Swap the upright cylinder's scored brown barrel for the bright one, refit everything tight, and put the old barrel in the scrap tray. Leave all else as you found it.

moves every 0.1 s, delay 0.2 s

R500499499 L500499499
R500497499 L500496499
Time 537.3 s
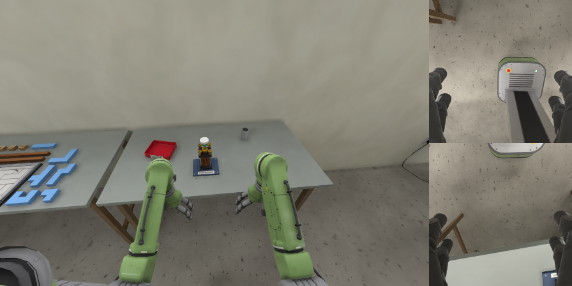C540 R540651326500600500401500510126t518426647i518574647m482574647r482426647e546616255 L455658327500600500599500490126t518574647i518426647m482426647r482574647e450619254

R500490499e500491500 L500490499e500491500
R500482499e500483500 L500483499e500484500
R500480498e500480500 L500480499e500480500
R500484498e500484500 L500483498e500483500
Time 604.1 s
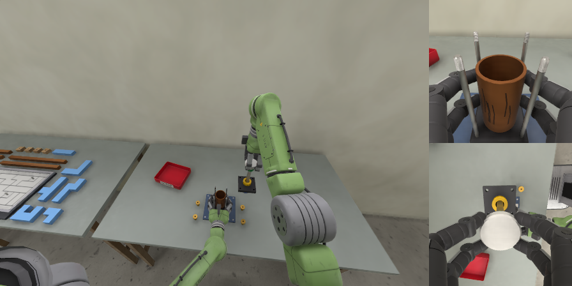C540 R542618358499600500489500401032t520476645i518524645m482523645r482477645e545583285 L505687358510525596599500489046t519531646i518469646m482469646r482531646e448649244

R553497496500500499500
R552497497t498529486i501456475m501459477r501542477
R548498497
R543498497
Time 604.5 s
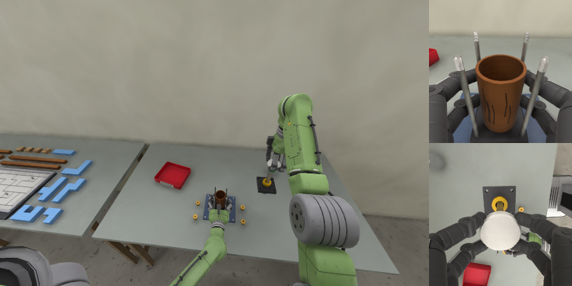C540 R565618357499600500489500401032t519476645i518524645m482523645r482477645e555581285 L505688358510525596599501489046t519531646i518469646m482469646r482531646e448649244

R533497497
R522497497
R510497498
hold
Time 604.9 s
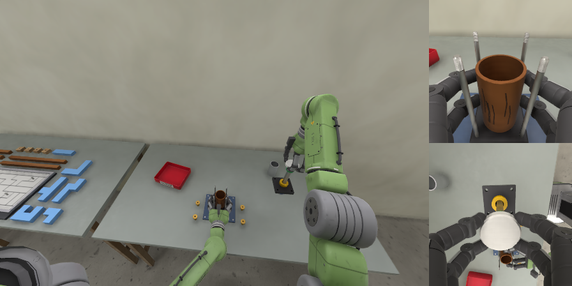C540 R580619356499600499489499401032t519476645i518524645m482523645r482477645e561581285 L505688358510525596599501489046t519531646i518469646m482469646r482531646e448649244

Re500509503
hold
hold
L500494499
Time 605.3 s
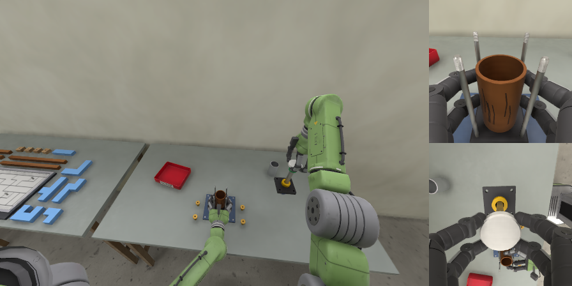C540 R581619356500600499489499401032t519476645i518524645m482523645r482477645e561581286 L505688358510525596599501489046t519531646i518469646m482469646r482531646e448649244

Ri501456475m501459477r501542477 L500488499
Ri501456475m501459477r501542477 L500478499
Ri501456475m501459477r501542477 L500469499
Ri501456475m501459477r501542477 L499461497
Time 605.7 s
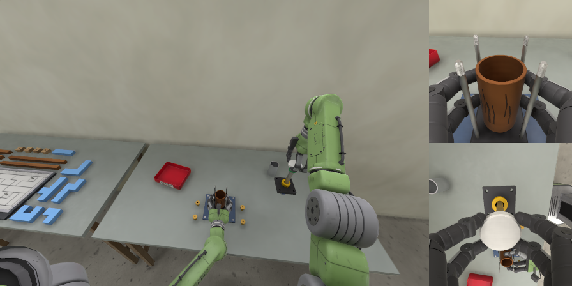C540 R580619356500600499489499401032t519476645i518524645m482523645r482477645e561581285 L505681358510525596599500489046t518531646i518469646m482469646r482531646e447648242

Ri501456475m501459477r501542477 L499454498
Ri501456475m501459477r501542477 L499449499
R499497499i501456475m501459477r501542477 L497449501501499500500
Ri501456475m501459477r501542477 L486461509501497500500
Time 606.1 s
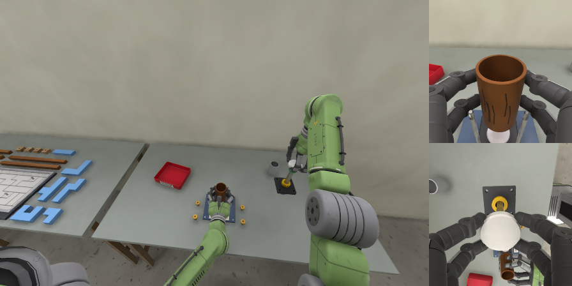C540 R581619356500600500489500401032t519476645i518524645m482523645r482477645e561581286 L505665358510525596599500489046t519531646i518469646m482469646r482531646e446645241

Rt499529487i501456475m501459477r501542477 L473474518500495500500
Ri501456475m501459477r501542477 L463487524500493500500
Ri501456475m501459477r501542477 L459494527501492500500
Ri501456475m501459477r501542477 L457499528501491500500
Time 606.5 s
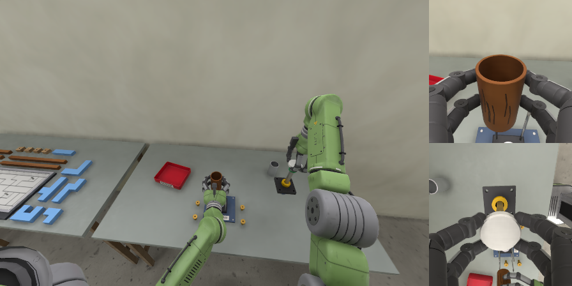C540 R581619356500600500489500401032t519476645i518524645m482523645r482477645e561581286 L496653365504525597600501496046t519531646i518469646m482469646r482531646e447643242

Ri501456475m501459477r501542477 L456499528501491500500
Ri501456475m501459477r501542477 L456499528500491500500
Ri501456475m501459477r501542477 L457499528500491500500
Ri501456475m501459477r501542477 L457498528501491500500
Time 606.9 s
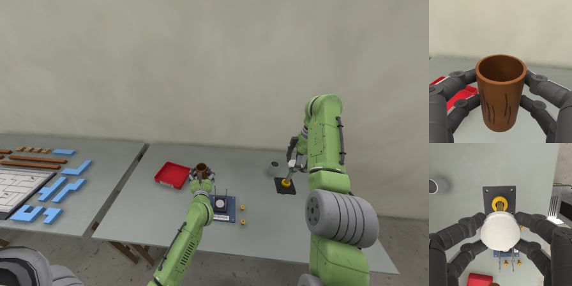C540 R581619356500600500489500401032t519476645i518524645m482523645r482477645e561581285 L477653378492525597600501508046t519531646i518469646m482469646r482531646e450643247

Ri501456475m501459477r502542477 L457499528501491500500
Ri501456475m502459477r502542477 L457499528500491500500
Ri501456475m502459477r502542477 L457499529500491500500
Ri502456475m502459477r502542477 L457499529500491500500
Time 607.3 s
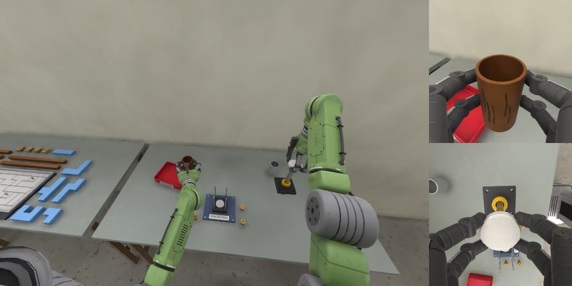C540 R581619356500600500489500401032t519476645i518524645m482523645r482477645e561581285 L456653393478524595597501522046t519531646i518469646m482469646r482531646e452642256

Ri502456475m502459477r502542477 L457499528500491499500
Ri502456475m502459477r502542477 L460498526500492499500
Ri502456474m502459477r502542477 L465499523500493500500
Ri502456474m502459477r502542477 L473499517500494500500
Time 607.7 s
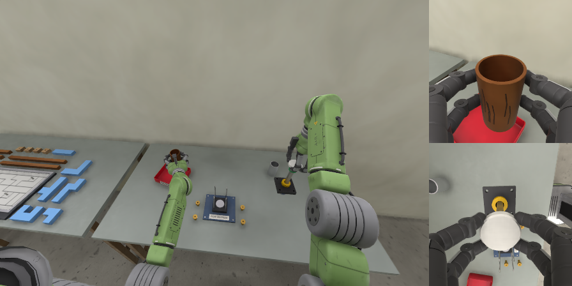C540 R581619356500600500489500401032t519476645i518524645m482523645r482477645e561581285 L440653404468525592595500533046t519531646i518469646m482469646r482531646e452640269

Ri502456475m502459477r502542477 L482499511500496500500
Ri502456475m502459477r502542477 L491499504
Ri502456474m502459477r502542477
Ri502456474m502459477r502541477 L500498498
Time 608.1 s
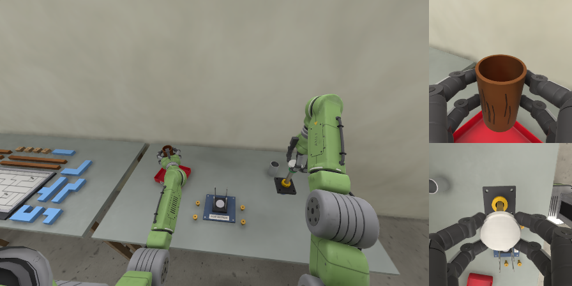C540 R581619356500600500489500401032t519476645i518524645m482523645r482477645e561581285 L432653409463525590592500538046t519531646i518469646m482469646r482531646e451638275

Ri502456474m502459477r502542477
Ri502456474m502459477r502542477
Ri502456474m502459477r502542477
Ri502456474m502459477r502542477 L499504499
Ri502456474m502459477r502541477 L499512499
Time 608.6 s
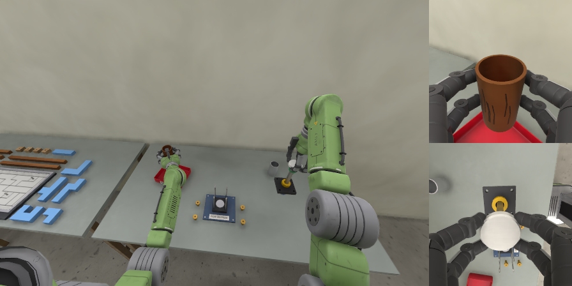C540 R581619356500600500489500401032t519476645i518524645m482523645r482477645e561581285 L432653409463525590592500538046t519531646i518469646m482469646r482531646e451638276

Ri502456474m502459477r502541477 L498523499499500499500
Ri502456474m502459477r502542477 L498535500497500499500e500497509
Ri502456474m502459477r502542477e501505503 L497545501497500499500e500497512
Ri502456474m502459477r502541477 L497551501497500499500
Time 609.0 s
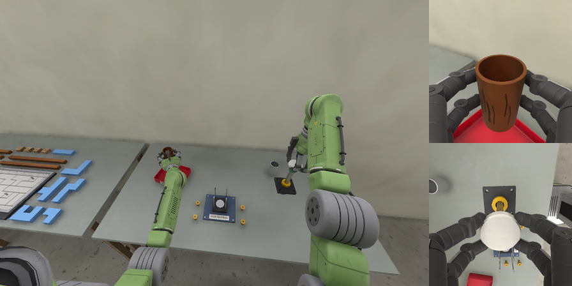C540 R581619356500600500489500401032t519476645i518524645m482523645r482477645e561581285 L431663410463527589592500538046t519531646i518469646m482469646r482531646e451639277

Ri502456474m502459477r502541477 L498551500498500499500
Ri502456474m502459477r502542477 L499544500499500499500
Ri502456474m502459477r502542477 L500536498
Ri502456474m502459477r502542477 L500523497
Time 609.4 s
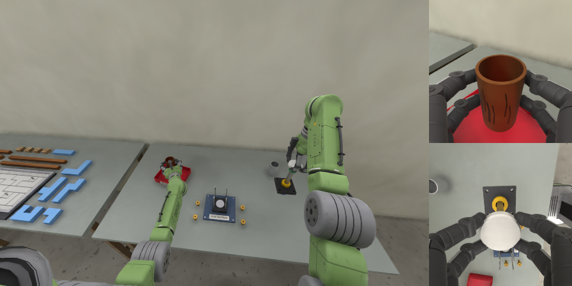C540 R581619356500600500489500401032t519476645i518524645m482523645r482477645e561583285 L431685411463530588592501538046t519531646i518469646m482469646r482531646e451640282

Ri502456474m502459477r502541477 L500515497
Ri502456474m502459477r502541477 L499511498
Ri502456474m502459477r502541477 L499507499t500482495i500528491m500527492r500473492
Ri502456474m502459477r502542477 L500502499t500501500i500501500m500501500r500499500
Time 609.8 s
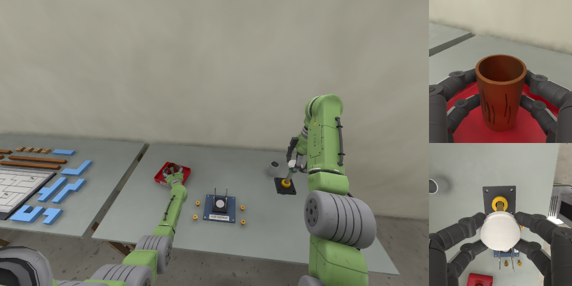C540 R581619356500600500489500401032t519476645i518524645m482523645r482477645e561583285 L431693411463530588592500538046t519531646i518469646m482469646r482531646e451640286

Ri502456474m502459477r502542477 L500500498i500499500m500499500r500501500
Ri502456474m502459477r502541477 Lt500501500i500499500m500499500r500501500
Ri502456474m502459477r502541477 Lt500501500i500499500m500499500r500501500
Ri502456474m502459477r502541477 Lt500502500i500498500m500498500r500502500
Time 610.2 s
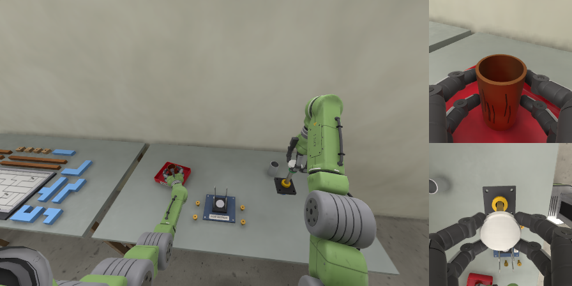C540 R581619356500600500489500401032t519476645i518524645m482523645r482477645e561583286 L431694411463530588592500538051t519534646i518466647m482466647r482534647e451640287

Ri502456474m502459477r502541477 Lt500509500i500491500m500492500r500508500
Ri502456475m502459477r502541478 Lt500514500i500486500m500487500r500513500
Ri502456475m502459477r502541478 Lt500517501i500483500m500483500r500517500
Ri502456474m502459477r502541477 Lt500511501
Ri502456474m502459477r502542477 Lt500505500
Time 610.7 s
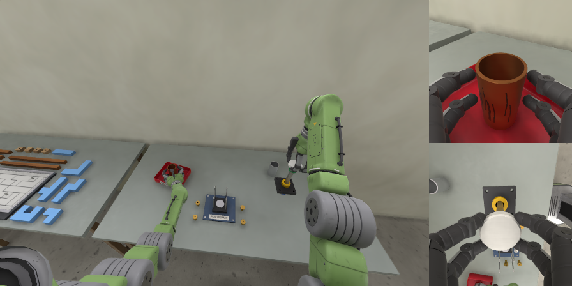C540 R581619356500600500489500401032t519476645i518524645m482523645r482477645e561583285 L431695411463530588592500538073t519545646i518456647m482457647r482543647e451640287

Ri502456475m502459477r502541478
Ri502456475m502459477r502541478
Ri502456474m502459477r502541477 L499497498
Ri502456474m502459477r502541477
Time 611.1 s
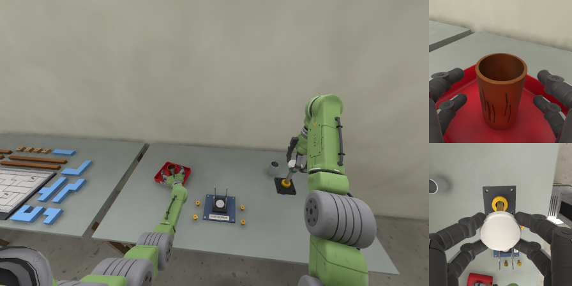C540 R581619356500600500489500401032t519476645i518524645m482523645r482477645e561583285 L431695411463530588592500539090t519553647i518447647m482447647r482553647e451640287

Ri502456474m502459477r502541477
Ri502456475m502459477r502541478
Ri502456475m502459477r502541478
Ri502456474m502459477r502541477 L500497498
Ri502456474m502459477r502541477 L500490496
Ri502456474m502459477r502541477 L501482494
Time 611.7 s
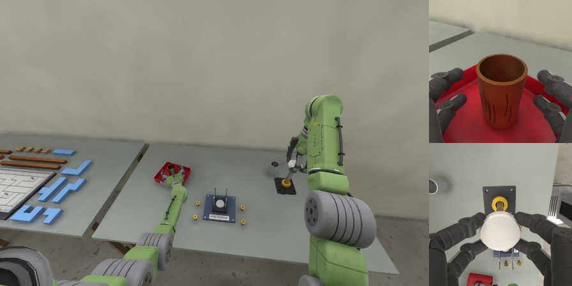C540 R581619356500600500489500401032t519476645i518524645m482523645r482477645e561583285 L431694411463530588592500539090t519553647i518447647m482447647r482553647e451640286

Ri502456474m502459477r502541477 L502470491
Ri502456474m502459477r502541477 L504459488
Ri502456474m502459477r502541477 L504452486
Ri502456474m502459477r502541477 L505449486500500501500
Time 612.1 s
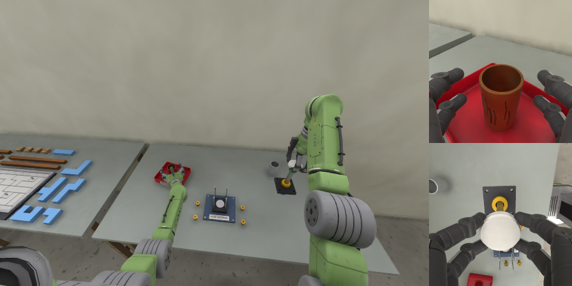C540 R581619356500600499489499401032t519476645i518524645m482523645r482477645e561583285 L432685408463530588592500538090t519553647i518447647m482447647r482553647e451641278

Ri502456474m502459477r502541477 L508448485
Ri502456474m502459477r502541478 L513452483501501500500
Ri502456474m502459477r502541478 L525466480502505500500e502501478
Ri502456474m502459477r502541477 L536480476503509500500e502505473
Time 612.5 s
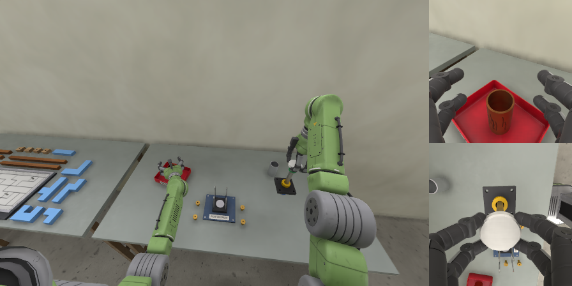C540 R581619356500600499489499401032t519476645i518524645m482523645r482477645e561583286 L435664403464531588592501538090t519553647i518447647m482447647r482553647e451639269

Ri502456474m502459477r502541477 L542491473504511500500e501506471
Ri502456474m502459477r502541478 L544497473504512501500e500505472
Ri502456474m502459477r502541478 L545501474504512501500e499505475
Ri502456474m502459477r503541478 L545501474504512500500e498505478
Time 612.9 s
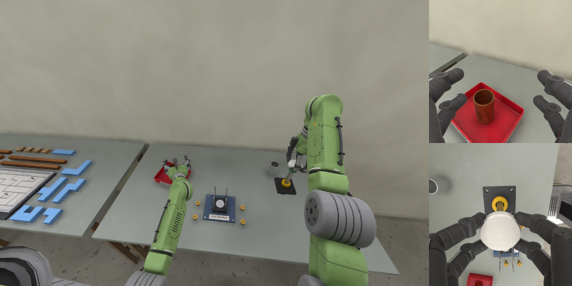C540 R581619356500600500489499401032t519476645i518524645m482523645r482477645e561583286 L451656392476527593597499526090t519553647i518447647m482447647r482553647e451641256

Ri502456474m503459477r503541478 L545501474503512500500e496504479
Ri502456474m503459477r503541478 L545501474503512500500e496504482
Ri502456474m503459477r503541478 L546501474504512500500
Ri502456474m503459477r503541478 L546501474504512500500
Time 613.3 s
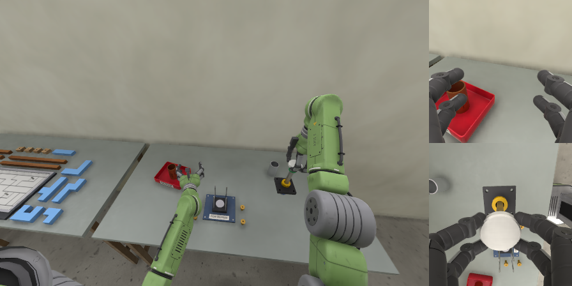C540 R581619356500600500489499401032t519476645i518524645m482523645r482477645e561582286 L471656382492523597600499509090t519553647i518447647m482447647r482553647e450642247

Ri502456474m503459477r503541478 L546500474504512499500
Ri503456474m503459477r503541478 L546501473503512499500
Ri503456474m503459477r503541478 L545501474503512500500
Ri503456474m503459477r503541478 L545500474504513500500
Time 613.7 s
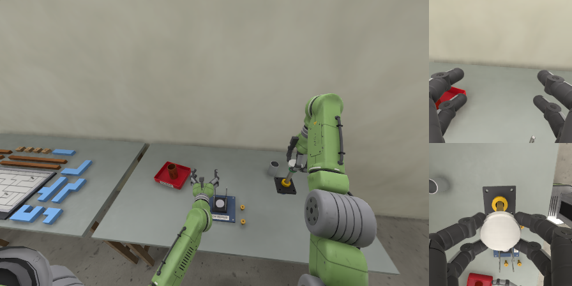C540 R581618356500600500489500401032t519476645i518524645m482523645r482477645e561582286 L494656369511517598599498490090t519553647i518447647m482447647r482553647e447643242

Ri503456474m503459477r503541478 L546501474504513500500
Ri503456474m503459477r503541478 L545501475504512500500
Ri503456474m503459477r503541478 L542500476503511500500
Ri503456474m503459477r503541478 L538500478502510500500
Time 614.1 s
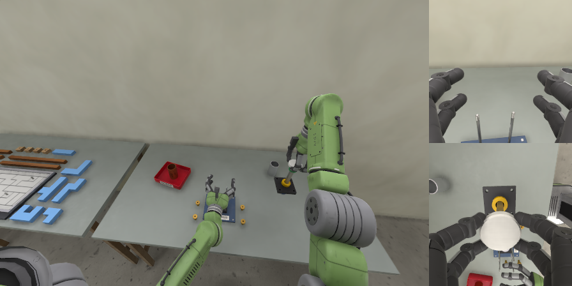C540 R581618356500600500489500401032t519476645i518524645m482523645r482477645e561582286 L512656360526513596597499474090t519553647i518447647m482447647r482553647e446644241

Ri503456474m503459477r503541478 L529500483502508500500
Ri503456474m503459477r503541478 L519500488502506499500
Ri503456474m503459477r503541478 L509500493
Ri503456474m503459477r503541478
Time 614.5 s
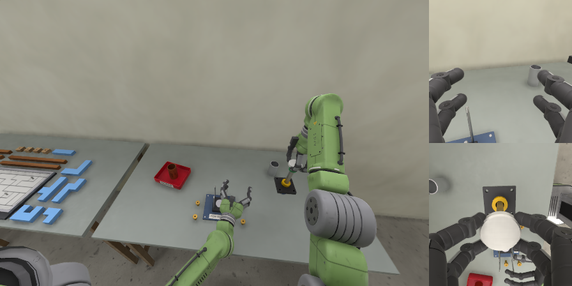C540 R581618356500600500489500401032t519476645i518524645m482523645r482477645e561582286 L527656352537510592593500462090t519553647i518447647m482447647r482553647e446645242

Ri503456474m503459477r503541478 L499499499
Ri503456474m503459477r503541478
Ri503456474m503459477r503541478
Ri503456474m503459477r503541478
Ri503456474m503459477r503541478
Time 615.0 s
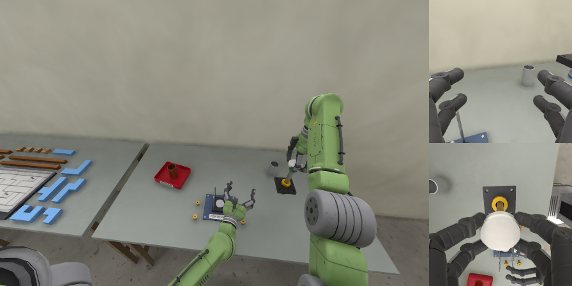C540 R581618356500600500489500401032t519476645i518524645m482523645r482477645e561582286 L528656351539509592592500461090t519553647i518447647m482447647r482553647e446645242

Ri503456474m503459477r503541478 L498500499
Ri503456474m503459477r503541478
Ri503456474m503459477r503541478
Ri503456474m503459477r503541478
Ri503456474m503459477r503541478
Ri503456474m503459477r503541478 B503497500
Ri503456474m503459477r503541478 B511488500
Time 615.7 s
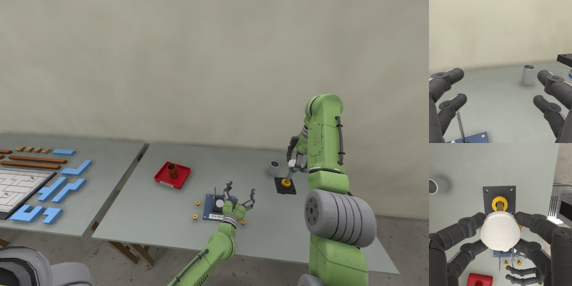C540 R581618356500600500489500401032t519476645i518524645m482523645r482477645e561582286 L528656351539509592592500461090t519553647i518447647m482447647r482553647e446645242

Ri503456474m503459477r503541478 B519479500
Ri503456474m503459477r503541478 B521476500
R507504503i503456474m503459477r503541478 B515483500
Ri503456474m503459477r503541478
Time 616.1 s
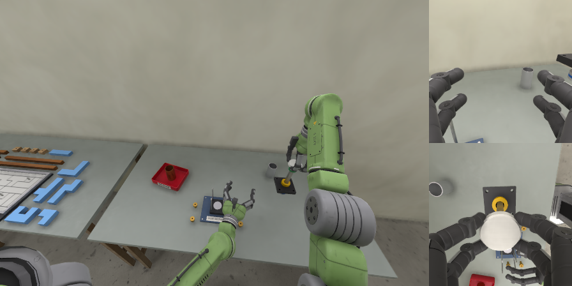C540 R581618357500600500489500401032t519476645i518524645m482523645r482477645e563582288 L529656352539509592592500461090t519553647i518447647m482447647r482553647e448645244

Ri503456474m503459477r503541478 B501499500
Ri503456474m503459477r503541478 B500500500
Ri503456474m503459477r503541478 B501499500
Ri503456474m503459477r503541478 B501498500
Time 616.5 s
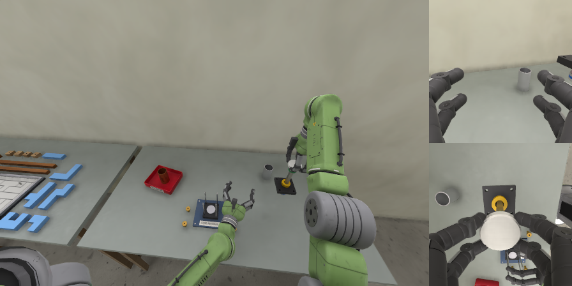C540 R579618355500600500489500401032t519476645i518524645m482523645r482477645e559582284 L527656350539509592592500461090t519553647i518447647m482447647r482553647e444645240

Ri503456474m503459477r503541478 B503496500
Ri503456474m503459477r503541478 B505495500
Ri503456474m503459477r503541478 B506494500
Ri503456474m503459477r503541478 B505494500
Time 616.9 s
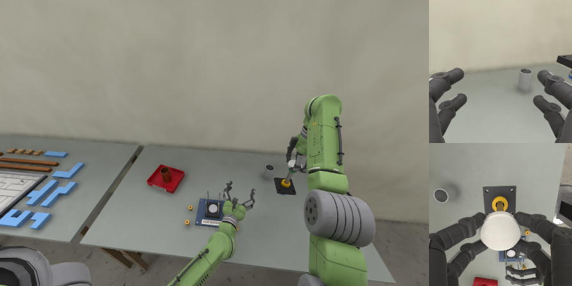C540 R581619357500600499489499401032t519476645i518524645m482523645r482477645e562583287 L529657352539509592592500461090t519553647i518447647m482447647r482553647e447645243

Ri503456474m503459477r503541478 B505493500
Ri503456474m503459477r503541478 B506493500
Ri503456474m503459477r503541478 B506493500
Ri503456474m503459477r503541478 B506493500
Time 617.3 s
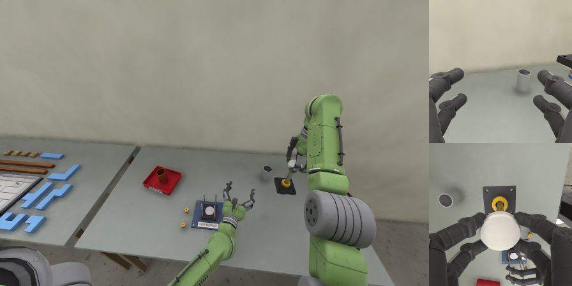C540 R580618356500600500489500401032t519476645i518524645m482523645r482477645e561583286 L528656351539509592592500461090t519553647i518447647m482447647r482553647e446645242

Ri503456474m503459477r503541478 B507493500
Ri503456474m503459477r503541478 B508492500
Ri503456474m503459477r503541478 B507492500
Ri503456474m503459477r503541478 B507492500
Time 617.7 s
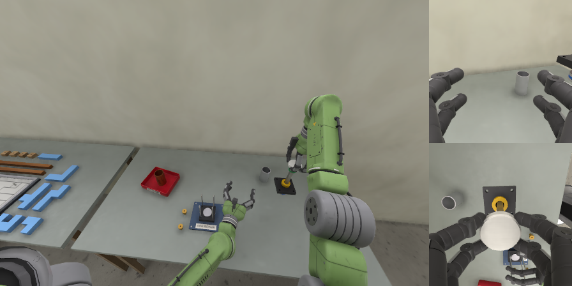C540 R580619356500600499489499401032t519476645i518524645m482523645r482477645e561583286 L528657351539509592592500461090t519553647i518447647m482447647r482553647e446645242

Ri503456474m503459477r503541478 B507492500
R498496497i503456474m503459477r503541478 B507492500
Ri503456474m503459477r503541478 B507492500
Ri503456474m503459477r503541478 B507492500
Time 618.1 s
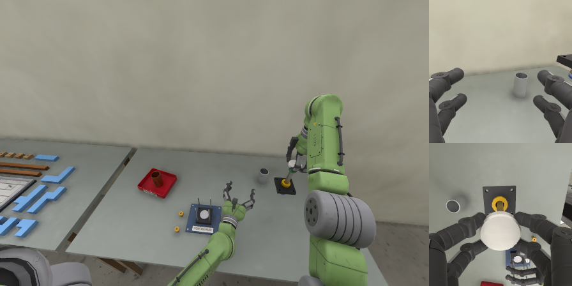C540 R581619356500600500489500401032t519476645i518524645m482523645r482477645e561583286 L528656351539509592592500461090t519553647i518447647m482447647r482553647e446645242

Ri503456474m503459477r503541478 B506493500
Ri503456474m503459477r503541478 B506494500
Ri503456474m503459477r503541478 B506494500
Ri503456474m503459477r503541478 B505494500
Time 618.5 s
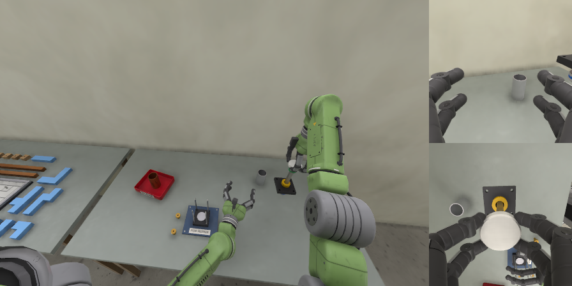C540 R580619356500600499489499401032t519476645i518524645m482523645r482477645e561583286 L528657351539509592592500461090t519553647i518447647m482447647r482553647e446645242

Ri503456474m503459477r504541478 B504495500
Ri503456474m503459477r504541478 B504495500
Ri503456474m503459477r504541478 B503496500
Ri503456474m503459477r504541478 B503497500
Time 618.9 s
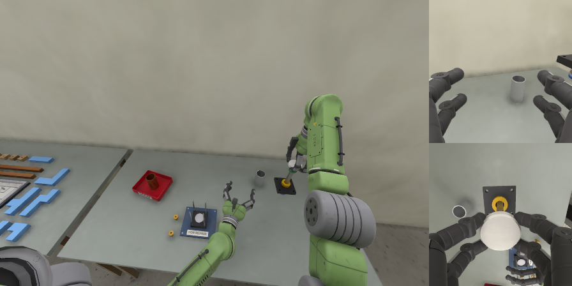C540 R581619356500600500489500401032t519476645i518524645m482523645r482477645e561583286 L528656351539509592592500461090t519553647i518447647m482447647r482553647e446645242

Ri503456474m504459477r504541478 B502498500
Rt498529487i503456474m504459477r504541478
Ri503456474m504459477r504541478 B501499500
Ri503456474m504459477r504541478
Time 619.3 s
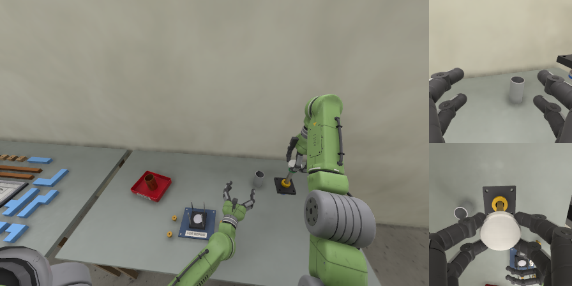C540 R580619356500600500489499401032t519476645i518524645m482523645r482477645e561583286 L528657351539509592592500461090t519553647i518447647m482447647r482553647e446645242

Rt499529487i503456474m504459477r504541478
Ri503456474m504459477r504541478
Ri503456474m504459477r504541478 B500499500
Ri503456474m504459477r504541478 B501499500
Ri503456474m504459477r504541478 B502498500
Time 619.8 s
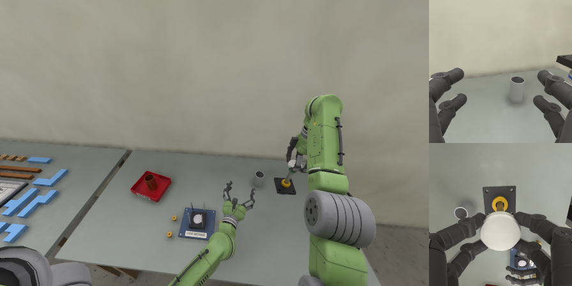C540 R581619356500600500489500401032t518476645i518524645m482523645r482477645e561583286 L528656351539509592592500461090t519553647i518447647m482447647r482553647e446645242

Ri503456474m504459477r504541478
Ri503456474m504459477r504541478 B501498500
Ri503456474m504459477r504541478 B502498500
Ri503456474m503459477r504541478 L499499498 B503497501
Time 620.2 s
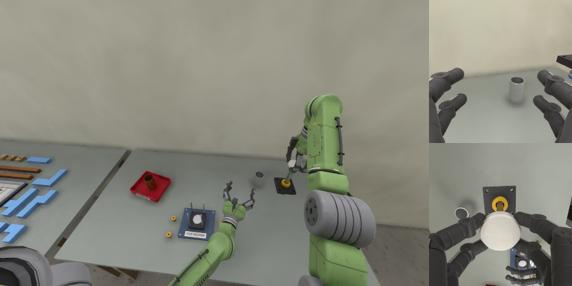C540 R580619356500600500489499401032t518476645i518524645m482523645r482477645e561583286 L528657351539509592592500461090t519553647i518447647m482447647r482553647e446645242

Ri503456474m503459477r504541478 B502497500
Ri503456474m503459477r504541478 B502497500
Ri503456474m503459477r504541478 B503497500
Ri503456474m503459477r504541478 B503497500
